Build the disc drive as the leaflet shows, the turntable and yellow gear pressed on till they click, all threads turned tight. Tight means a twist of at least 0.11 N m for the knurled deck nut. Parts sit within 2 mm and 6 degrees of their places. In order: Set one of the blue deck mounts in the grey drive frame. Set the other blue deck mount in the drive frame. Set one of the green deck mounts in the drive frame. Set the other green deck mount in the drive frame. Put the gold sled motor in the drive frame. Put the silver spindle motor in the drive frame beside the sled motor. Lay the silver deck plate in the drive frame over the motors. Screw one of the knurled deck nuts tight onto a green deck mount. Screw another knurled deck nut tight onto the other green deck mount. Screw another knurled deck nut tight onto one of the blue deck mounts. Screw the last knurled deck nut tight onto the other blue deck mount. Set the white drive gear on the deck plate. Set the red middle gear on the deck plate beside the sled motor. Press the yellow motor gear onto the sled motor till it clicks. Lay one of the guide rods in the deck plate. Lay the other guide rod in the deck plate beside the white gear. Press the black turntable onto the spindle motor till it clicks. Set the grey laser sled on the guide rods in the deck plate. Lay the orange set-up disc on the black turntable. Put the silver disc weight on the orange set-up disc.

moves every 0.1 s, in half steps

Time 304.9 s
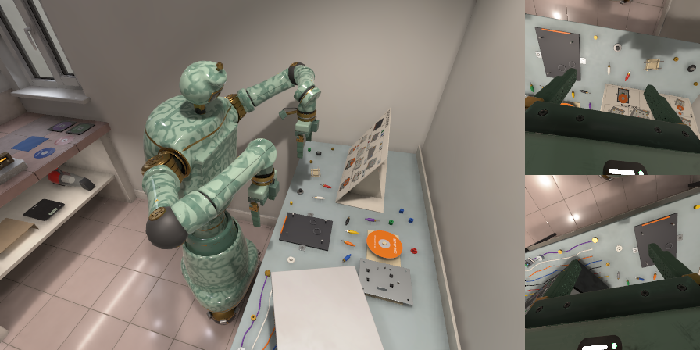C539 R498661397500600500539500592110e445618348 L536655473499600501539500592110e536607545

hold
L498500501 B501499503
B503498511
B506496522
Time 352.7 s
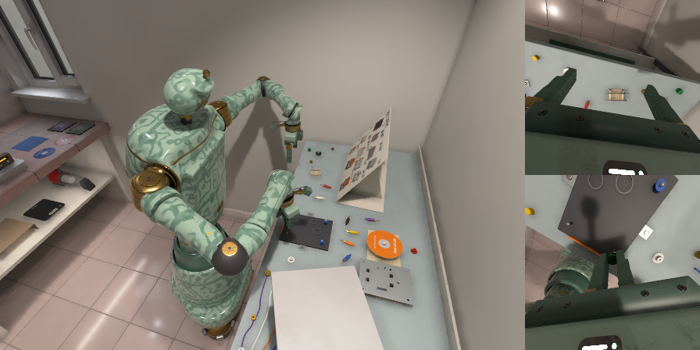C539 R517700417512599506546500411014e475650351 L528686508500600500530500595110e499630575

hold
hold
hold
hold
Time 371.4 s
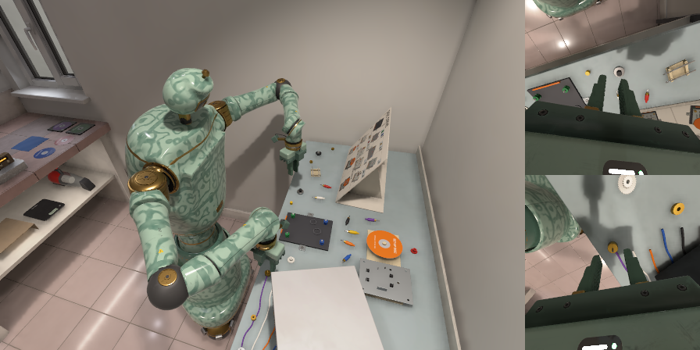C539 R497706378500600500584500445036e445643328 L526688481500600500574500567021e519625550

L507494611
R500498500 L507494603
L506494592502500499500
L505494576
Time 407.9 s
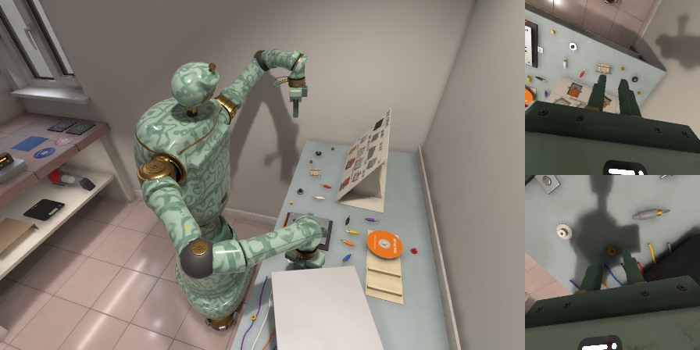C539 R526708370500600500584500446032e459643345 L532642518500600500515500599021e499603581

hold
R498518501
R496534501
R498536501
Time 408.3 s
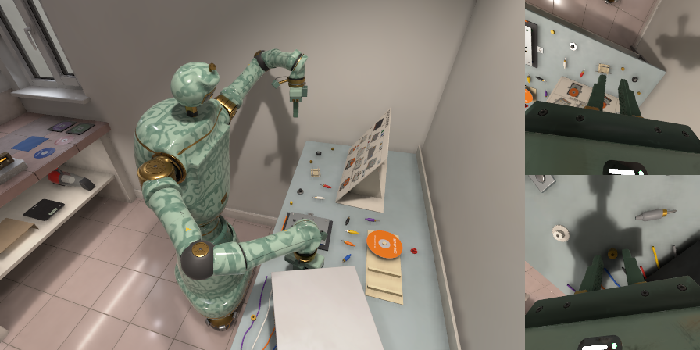C539 R526713370500600500584500446032e459645345 L532642518500600500515500599021e499603581

R500526500
R498516501
hold
hold
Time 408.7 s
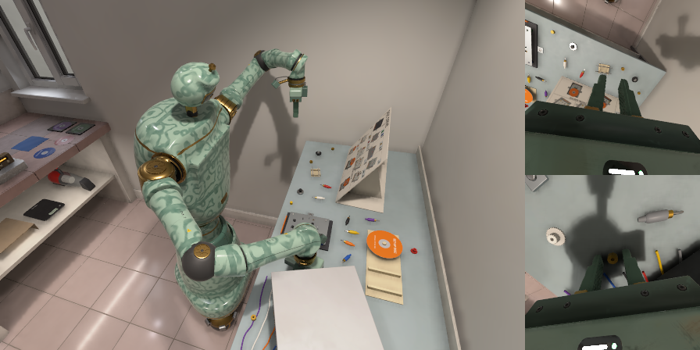C539 R526716370500600500584500446032e459647346 L532642518500600500515500599021e499603581

R500498500500500500477
hold
hold
hold
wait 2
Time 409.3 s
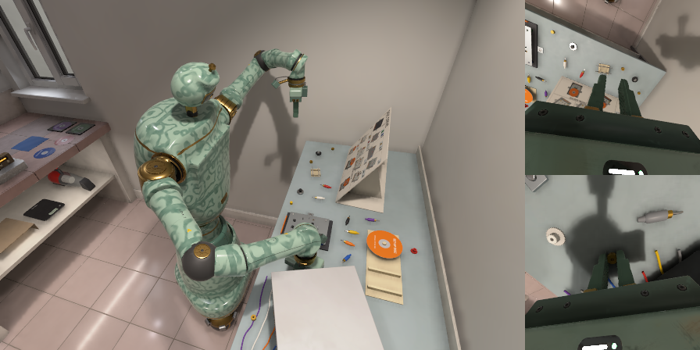C539 R526716370500600500584500445015e459646346 L532642518500600500515500599021e499603581

R498488501
R499476503500498500500
R499462504500490500500
R495454512500478500500
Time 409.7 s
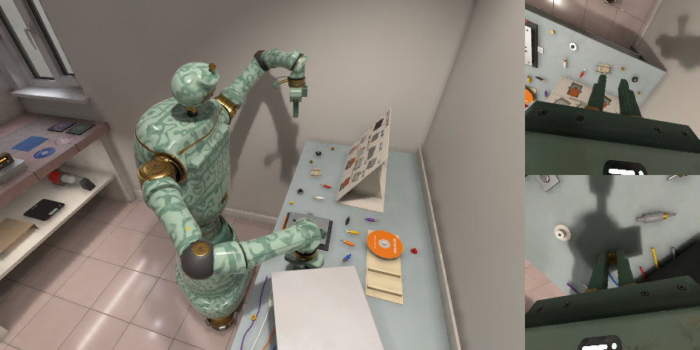C539 R526710371500600500587500450015e459644345 L532642518500600500515500599021e499603581

R491448537500462500500
R485446564500448500500
R481458586501442502500
R478476597501440502500
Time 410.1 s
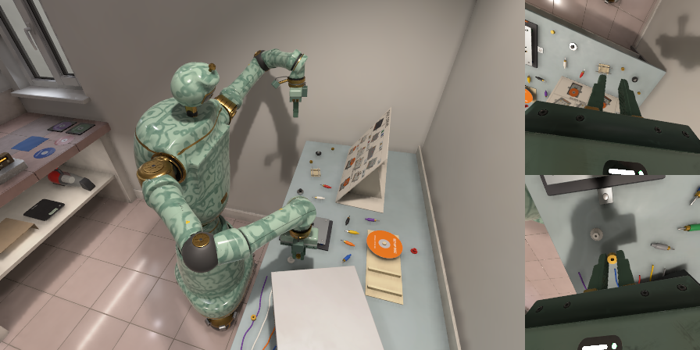C539 R523701383500600500598499480015e461638346 L532642518500600500515500599021e499602581

R478490603500440500500
R478496603500440500500e539502530
R480500596501444502500
R481504586501452502500
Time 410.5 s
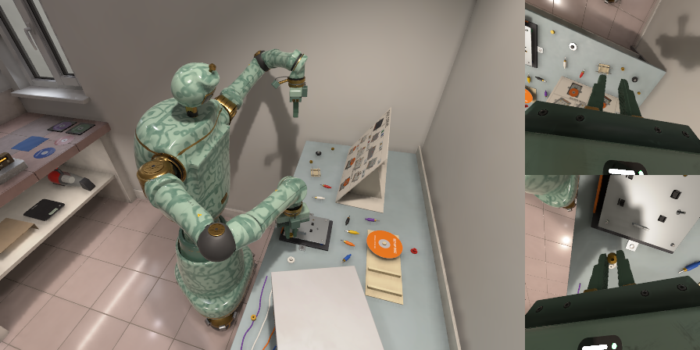C539 R518700407500600499596500528015e469637352 L532642518500600500515500599021e499603581

R484506568502460499500
R487508550502468499500
R492506528500482500500
hold
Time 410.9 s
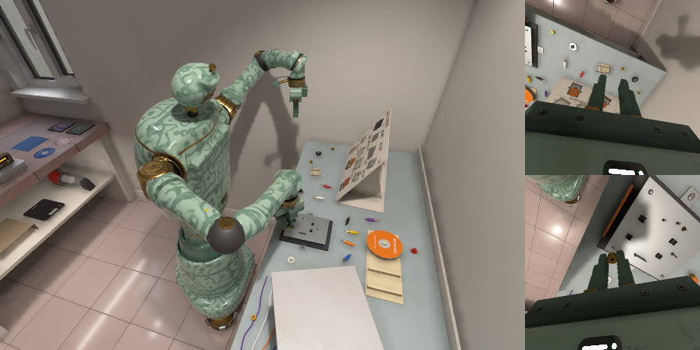C539 R516702416500600499589500545015e474638357 L532642518500600500515500599021e499603581

R501500502
hold
hold
R499506498
R499512498502500499500
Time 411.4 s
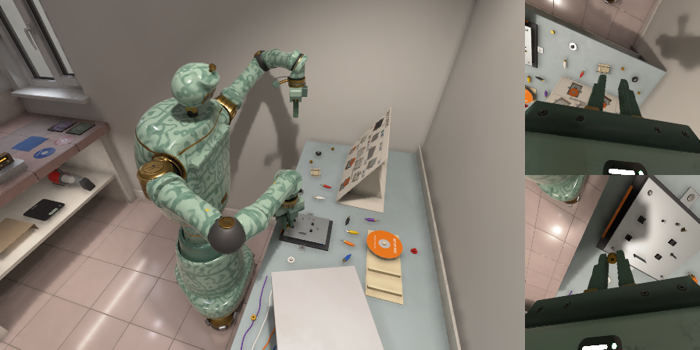C539 R516702416500600499589500545015e474638357 L532642518500600500515500599021e499603581

R499516498
R500516500
R500516500
R500516500
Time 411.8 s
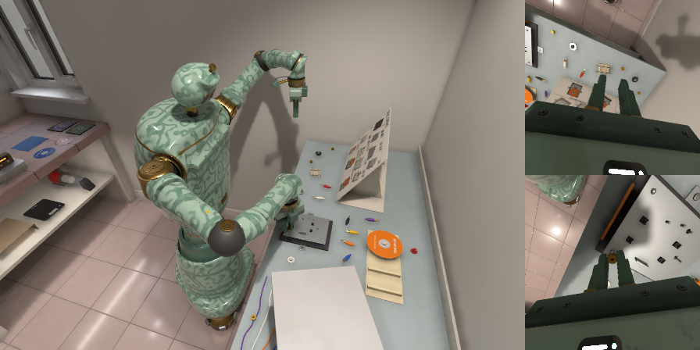C539 R516706416500600500589500545015e474640357 L532642518500600500515500599021e499603581

R498514501
R498510501
R498506501
R500504500
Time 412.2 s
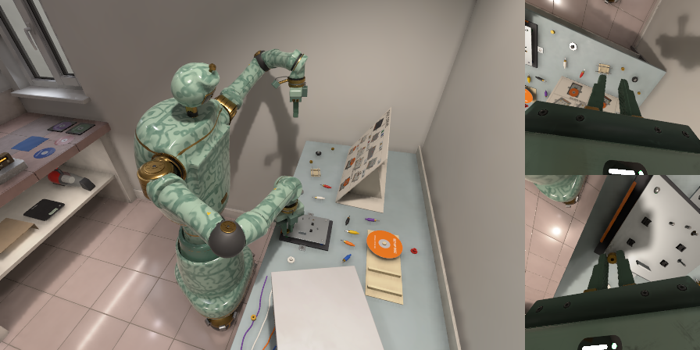C539 R516708416500600500589500545015e474641357 L532642518500600500515500599021e499603581

R500504500
R500504500
hold
R500502500
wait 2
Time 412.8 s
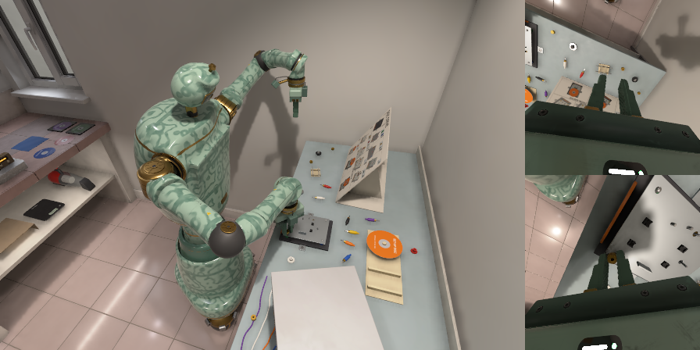C539 R516709416500600500589500545015e474642358 L532642518500600500515500599021e499603581

R500502500500544500500
R500502500500590500500
R500502500500610500500
R500502500500610500500e494534502
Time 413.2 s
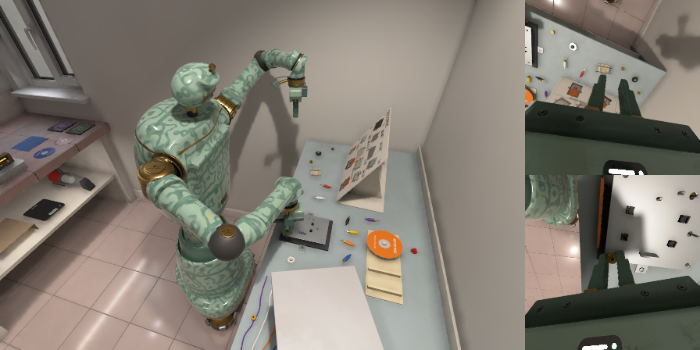C539 R516709416500600500600500496015e473645357 L532642518500600500515500599021e499603581

R500502500500610500500
R502502499500610500500
R502502499500610500500
R502502499500612500500
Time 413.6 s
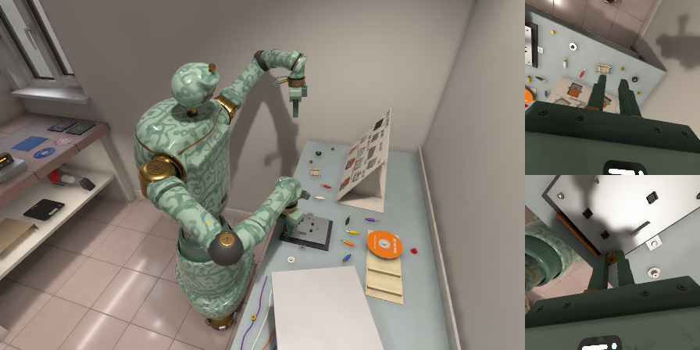C539 R516709416500600500567500426015e472652358 L532642518500600500515500599021e499603581

R502502499500612500500e492538509
R502502499500610500500
R502502499499610498500e495522506
R502502499497612499500e501508502
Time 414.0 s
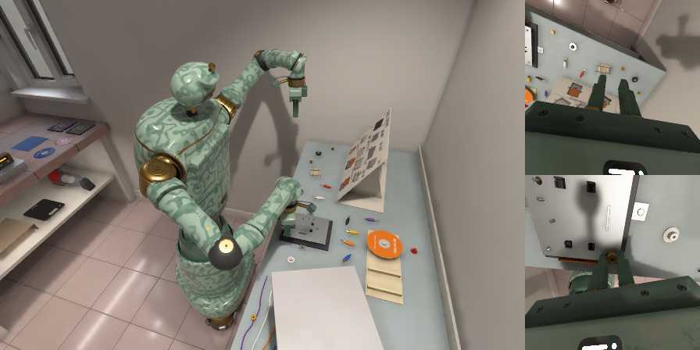C539 R516709416500600500493500400015e471658359 L532642518500600500515500599021e499602581

R501502497500612500500e501504502
R501502497500610500500e500502500
R501502497500610500500e500500500
R501502497500612500500e500498500
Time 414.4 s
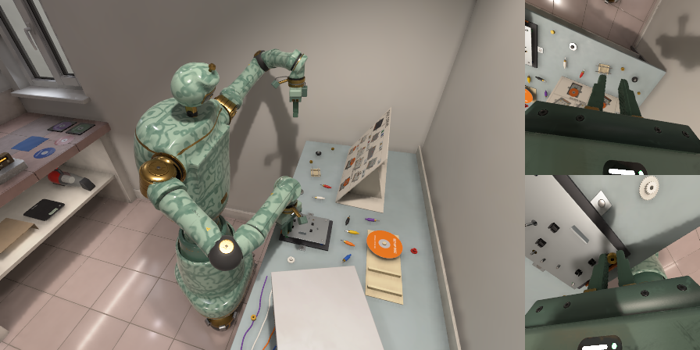C539 R516709416500600500423501436015e471658359 L532642518500600500514500599021e499603581

R501502497498612501500e501500502
R501502497498610501500e501502502
R501502497500610500500e500500500
R501502497500612500500e499498498
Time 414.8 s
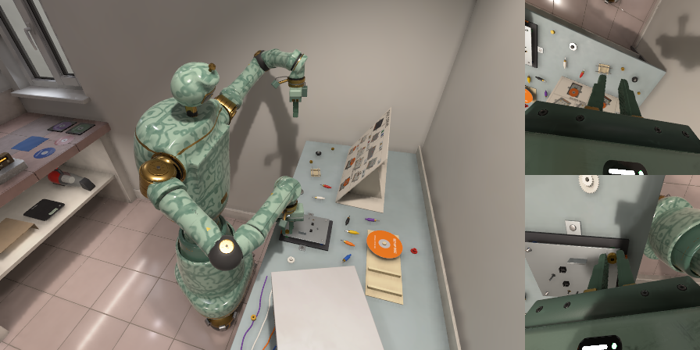C539 R516709416501600500401501510015e471658359 L532642518500600500515500599021e499603581

R501502497500612500500
R501502497500610500500
R501502497500610500500
R501502497500604500500
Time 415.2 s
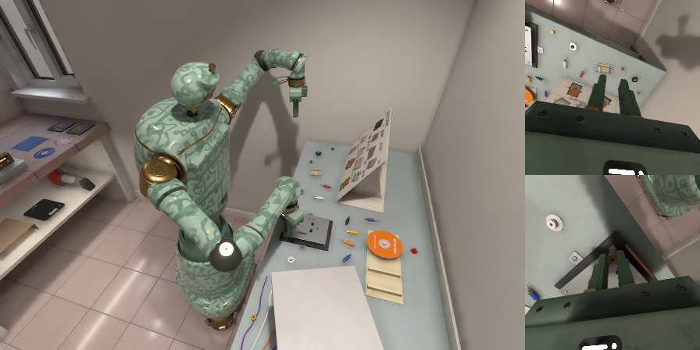C539 R516709416501600500438500579015e470662360 L532642518500600500515500599021e499603581

R499502498500568500500
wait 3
R500500500
hold
hold
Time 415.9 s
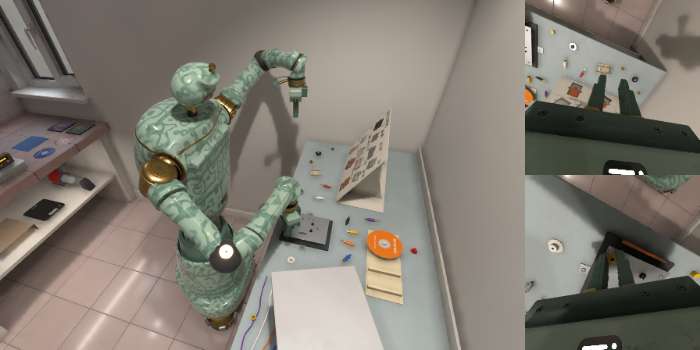C539 R516709416501600500464500593015e469665361 L532642518500600500515500599021e499603581

hold
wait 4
R499500498500454500510
R499502498500408500508
R499502498500388500500
